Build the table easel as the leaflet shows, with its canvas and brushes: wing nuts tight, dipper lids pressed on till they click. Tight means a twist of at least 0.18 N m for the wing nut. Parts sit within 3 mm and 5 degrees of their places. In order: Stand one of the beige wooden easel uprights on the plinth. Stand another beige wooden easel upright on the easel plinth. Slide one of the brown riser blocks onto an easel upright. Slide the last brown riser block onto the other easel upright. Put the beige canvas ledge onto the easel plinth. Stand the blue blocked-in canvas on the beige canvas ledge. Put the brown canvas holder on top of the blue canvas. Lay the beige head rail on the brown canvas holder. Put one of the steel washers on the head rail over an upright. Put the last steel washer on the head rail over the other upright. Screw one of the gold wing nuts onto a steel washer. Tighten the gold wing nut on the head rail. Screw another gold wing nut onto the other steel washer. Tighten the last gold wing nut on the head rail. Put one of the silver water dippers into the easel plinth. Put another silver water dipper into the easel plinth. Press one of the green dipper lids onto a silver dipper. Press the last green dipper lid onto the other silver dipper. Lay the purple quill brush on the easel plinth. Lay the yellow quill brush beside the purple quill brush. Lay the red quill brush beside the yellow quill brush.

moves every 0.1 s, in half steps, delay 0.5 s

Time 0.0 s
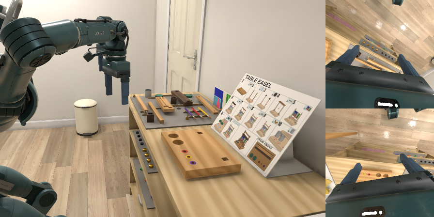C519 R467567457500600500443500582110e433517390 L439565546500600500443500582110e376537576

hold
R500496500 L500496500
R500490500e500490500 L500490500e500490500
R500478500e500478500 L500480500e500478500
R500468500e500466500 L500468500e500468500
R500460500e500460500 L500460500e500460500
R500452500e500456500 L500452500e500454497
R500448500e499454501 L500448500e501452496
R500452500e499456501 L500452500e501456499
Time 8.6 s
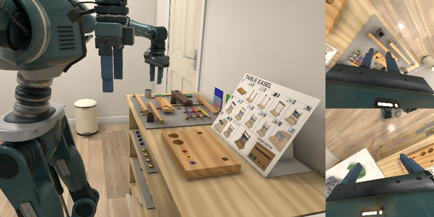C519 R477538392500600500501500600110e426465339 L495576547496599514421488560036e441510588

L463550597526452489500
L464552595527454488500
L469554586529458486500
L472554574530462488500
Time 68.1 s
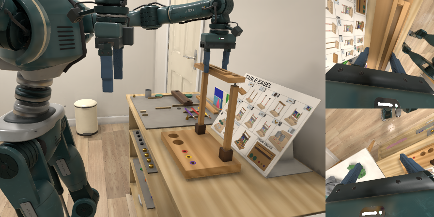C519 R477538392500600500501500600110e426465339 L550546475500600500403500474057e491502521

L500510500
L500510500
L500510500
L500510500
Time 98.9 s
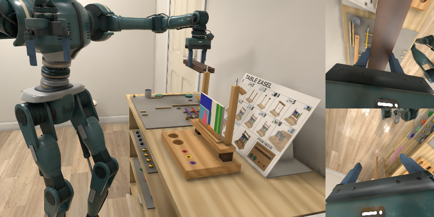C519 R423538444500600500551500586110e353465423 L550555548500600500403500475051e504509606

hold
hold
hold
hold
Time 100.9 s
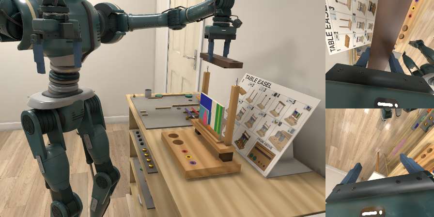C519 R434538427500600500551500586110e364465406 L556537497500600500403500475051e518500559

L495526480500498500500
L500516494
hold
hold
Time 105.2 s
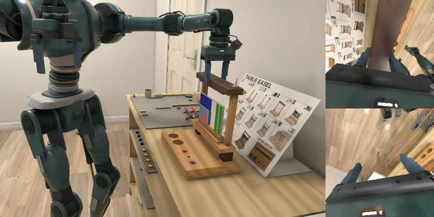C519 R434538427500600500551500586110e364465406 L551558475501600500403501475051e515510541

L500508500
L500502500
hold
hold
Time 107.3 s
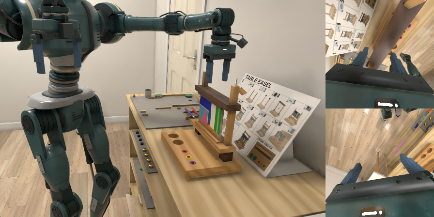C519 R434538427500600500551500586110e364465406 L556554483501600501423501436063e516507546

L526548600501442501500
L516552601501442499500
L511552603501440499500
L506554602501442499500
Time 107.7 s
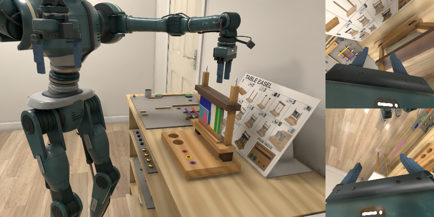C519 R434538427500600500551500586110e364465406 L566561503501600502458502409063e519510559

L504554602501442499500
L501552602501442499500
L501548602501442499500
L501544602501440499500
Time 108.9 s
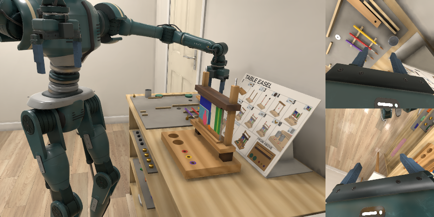C519 R434538427500600500551500586110e364465406 L571590566499600506575504434063e509521603

L503536578501442496500
L503536564501444496500
L502536548503448497500
L501532530503460497500
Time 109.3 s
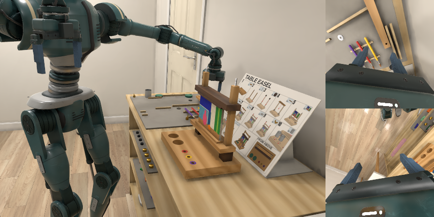C519 R434538427500600500551500586110e364465406 L571598586499600506596503472063e504522609

L501526513501476499500
L500514503500490500500
hold
hold
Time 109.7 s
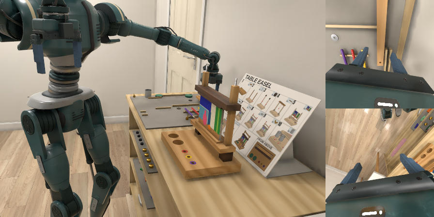C519 R434538427500600500551500586110e364465406 L572606601498600507598500518063e503525610

hold
L500514500500500497481e506498497
L500530500
L500538500
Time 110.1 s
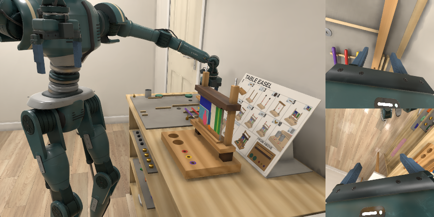C519 R434538427500600500551500586110e364465406 L572609602498600507597500525063e504527609

L499540499
L500532500
L500522500
L500510500
hold
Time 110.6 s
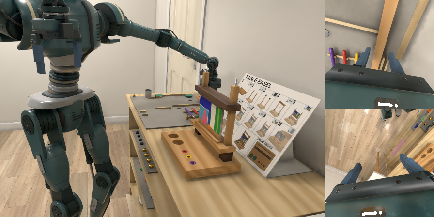C519 R434538427500600500551500586110e364465406 L572614602499600507597499525044e504528607

hold
L500500500500500500460
L500500500500500500460
L500500500500500500460
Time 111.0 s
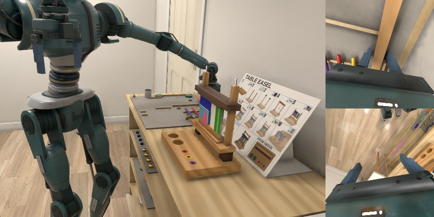C519 R434538427500600500551500586110e364465406 L572619602499600507597499525044e505531605

L500500500500500500467
hold
hold
L500496500
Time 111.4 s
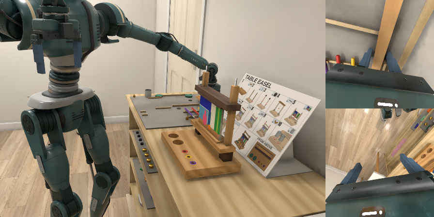C519 R434538427500600500551500586110e364465406 L572619602499600507597499525033e505531605

L500476500
L499452499500504500500
L496432487500522503500
L493422473500542503500
L492418455499554504500
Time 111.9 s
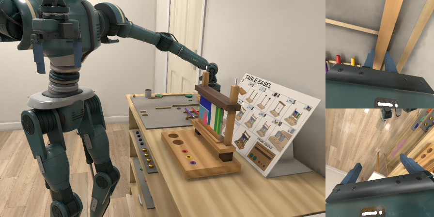C519 R434538427500600500551500586110e364465406 L572619602499600507597499525027e505531605

L489416439499558504500
L486416428499560504500
L485418420499560504500
L483422416497558506500
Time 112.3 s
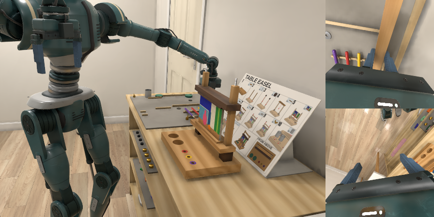C519 R434538427500600500551500586110e364465406 L571606599500600507600500509027e503524611

L483424413497558506500
L482426412499558504500
L482428409499558504500
L483430408499558504500
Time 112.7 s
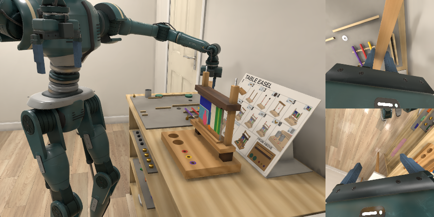C519 R434538427500600500551500586110e364465406 L568588584500600507594502466027e502518614

L485432406499560504500
L482434406499560501500
L482436403499560501500e528476448
L484442405497558503500
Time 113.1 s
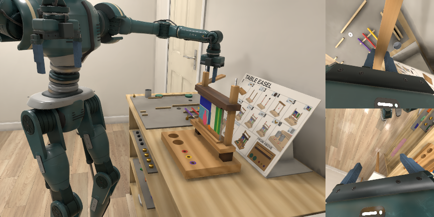C519 R434538427500600500551500586110e364465406 L564572565500600505570504429027e506515609

L485444404499558504500
L484448399500558503500
L485448398499558501500
L485448398497560500500
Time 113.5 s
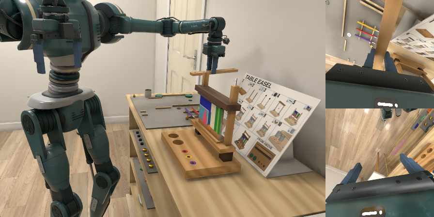C519 R434538427500600500551500586110e364465406 L561557545500600504532504405027e512512599

L485452398499560501500
L485454395499558501500e505458410
L487456394499558501500e496454407
L487460396497560500500
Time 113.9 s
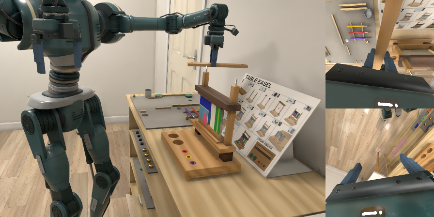C519 R434538427500600500551500586110e364465406 L557546524500600504488504401027e517507583

L488470401497560500500
L490486412497558500500
L492504428499558501500
L494526448499554499500
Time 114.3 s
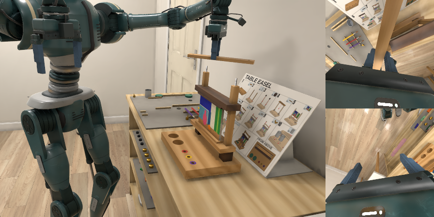C519 R434538427500600500551500586110e364465406 L554534498500600503442502419027e518499563

L496542465499550499500
L499546482500538500500
L502540493499524501500
L500524500
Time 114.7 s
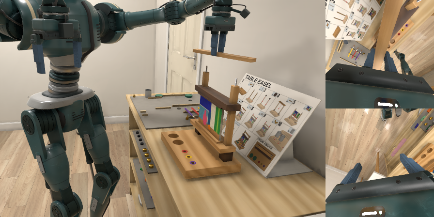C519 R434538427500600500551500586110e364465406 L552533481500600501413500451027e515496544

L499508501499504499500
hold
L500498500500500500500
hold
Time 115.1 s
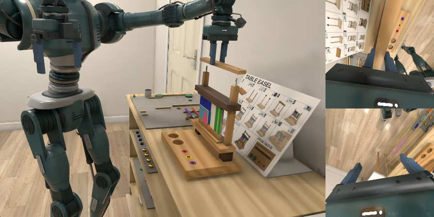C519 R434538427500600500551500586110e364465406 L551541477500600501404500473027e514500541

hold
L500500500
L504500501500500503500
L506502503
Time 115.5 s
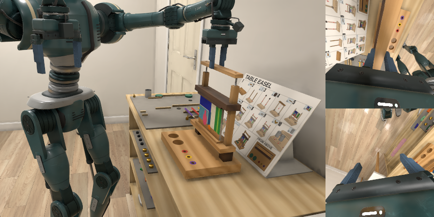C519 R434538427500600500551500586110e364465406 L551542477500600500403501474027e515500542

L506506503500500503500
L503510503
L500512500
L500512500
L500510500
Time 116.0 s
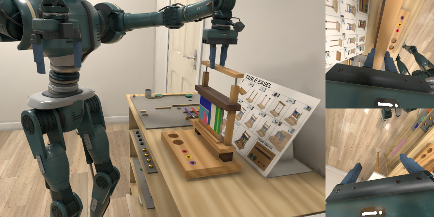C519 R434538427500600500551500586110e364465406 L552542477499600500403499474027e514500541

L500510500
L500510500
L500510500
L500510500
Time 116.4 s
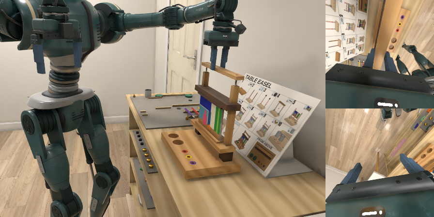C519 R434538427500600500551500586110e364465406 L552544478498600500403498474027e515502541

L500510500
L500512500
L500510500
L500506500
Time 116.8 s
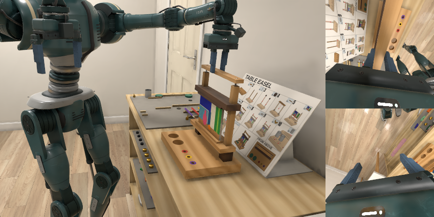C519 R434538427500600500551500586110e364465406 L552547478498600500403498474027e515503541

hold
hold
L500502500500500500514
L500502500500500500511
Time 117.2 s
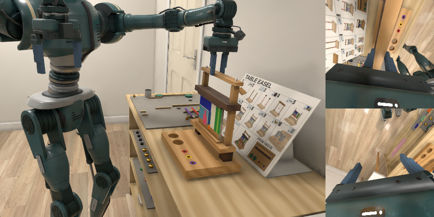C519 R434538427500600500551500586110e364465406 L552549478498600500403498474027e515504542

hold
hold
L499488499
L500468500
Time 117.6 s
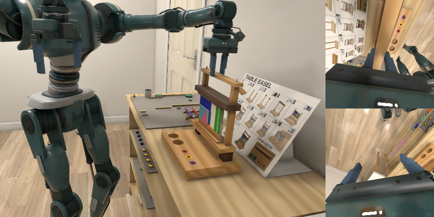C519 R434538427500600500551500586110e364465406 L552549478498600500403498474032e515504542

L500454506500498500500
L495456515500496500500
L491466537500494500500
L483480566500492500500
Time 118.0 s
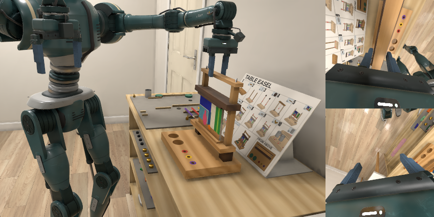C519 R434538427500600500551500586110e364465406 L552549478498600500403498474038e515504542

L477494589500492500500
L474506600501492501500
L472516604501492501500
L472526604501492501500
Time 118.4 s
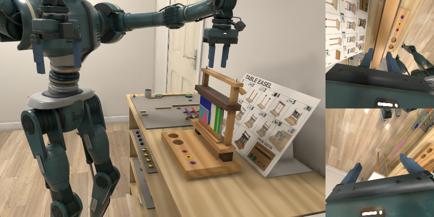C519 R434538427500600500551500586110e364465406 L551540481499600500404499472038e516500546

L474534603501492501500
L478542599501492501500
L483554594500492503500
L487564587499492501500
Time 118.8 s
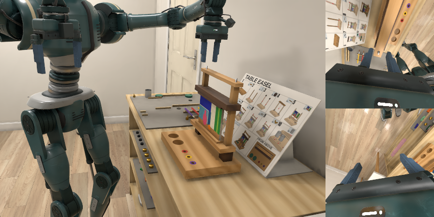C519 R434538427500600500551500586110e364465406 L545541504499600500406499465038e519502570

L490572582500492500500
L494578578501492501500
L496580573501492501500
L494580575500492500500
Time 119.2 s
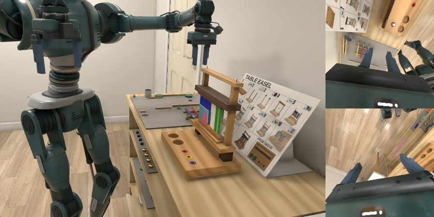C519 R434538427500600500551500586110e364465406 L541549523499600500408499460038e515508592

L490576576500492500500
L488570580500492500500
L486568583500492500500
L483566586500492500500
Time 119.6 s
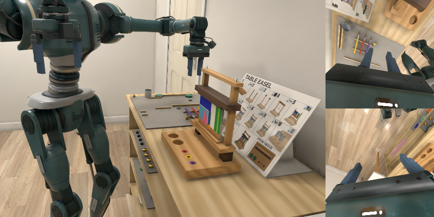C519 R434538427500600500551500586110e364465406 L540568542499600500411499454038e507513607

L481564587500492500500
L481560587501492499500
L480560589501492499500
L481560587500492500500
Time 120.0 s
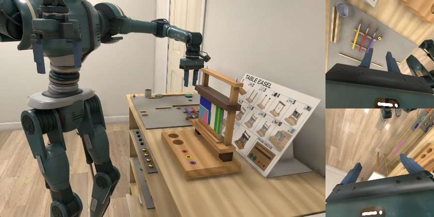C519 R434538427500600500551500586110e364465406 L537581557499600500414499450038e497515619

L481564584500494500500
L481566579500492500500
L486560561
L492548535500496500500
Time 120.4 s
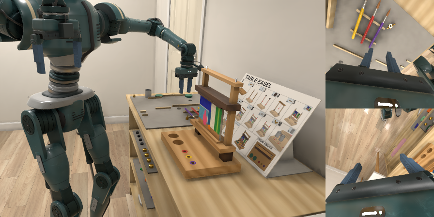C519 R434538427500600500551500586110e364465406 L533595576499600500417499444038e487513628

L495532515500496500500
hold
hold
hold
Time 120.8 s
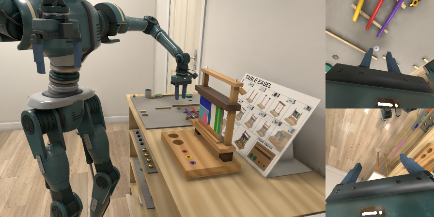C519 R434538427500600500551500586110e364465406 L530608592499600500420499440038e482511632

hold
L504514499
L504526499
L503534500
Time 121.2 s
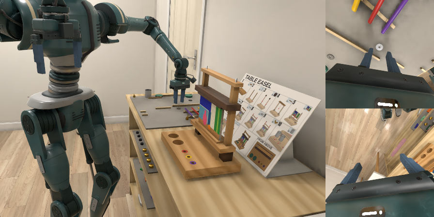C519 R434538427500600500551500586110e364465406 L529613594499600500421499439038e483512631

L503534500
L500528500
L499518499
L500508500
hold
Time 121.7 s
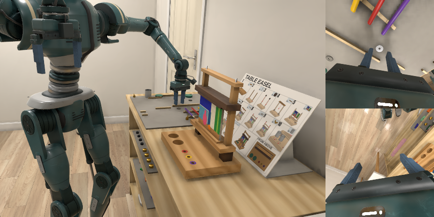C519 R434538427500600500551500586110e364465406 L530617594499600500421499439038e485514630

hold
L500500500500500500462
hold
hold
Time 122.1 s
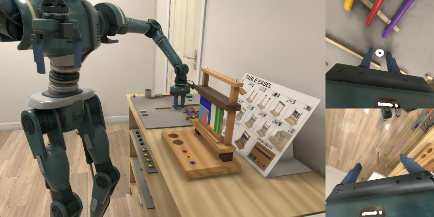C519 R434538427500600500551500586110e364465406 L530621594499600500421499439038e487515629

hold
hold
hold
L500498500
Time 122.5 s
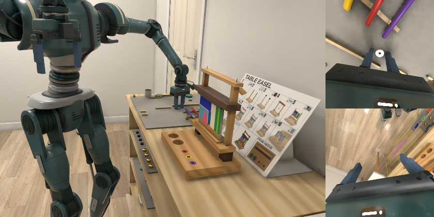C519 R434538427500600500551500586110e364465406 L530621594499600500421499439026e487515629

L500484500
L500468497500502500500
L505454485500504500500
L509446469500506500500
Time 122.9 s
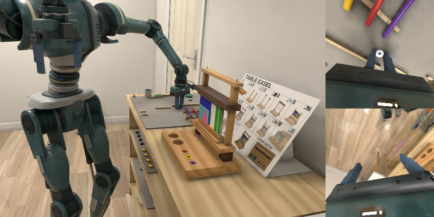C519 R434538427500600500551500586110e364465406 L530621594499600500421499439021e487515629

L514440448500508500500
L517436431500510500500
L519436421500510500500
L520436417500508500500
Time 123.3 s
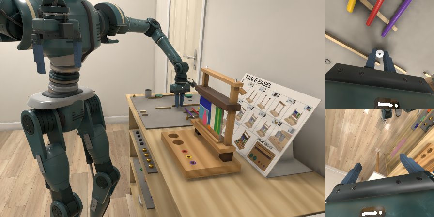C519 R434538427500600500551500586110e364465406 L530615592499600500420499440021e485513630

L520436417500508500500e539506471
L520436420500510500500e540500467
L519434421500510500500
L516434421501510501500
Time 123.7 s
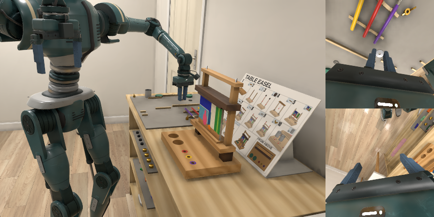C519 R434538427500600500551500586110e364465406 L533602579499600500416499446021e487514628

L516432424500508500500
L516430427500508500500
L513426427500508500500
L513426427500510500500
